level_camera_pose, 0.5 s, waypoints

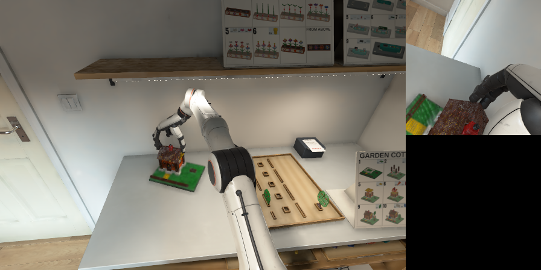R -161 560 751, 2 100 -4, -95 4 31, 111, tips 21 0 177, 33 132 179, 9 132 178, -14 61 79, -31 59 72. Base. Camera 705, 0 54 84, 100 0 0
R460640438502600496405504531111t500500500i500500500m500500500r500500500l500500500 B500500500

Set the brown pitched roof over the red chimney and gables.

R460641437502600496405503531096t500515501i500493501m500492500l501500500
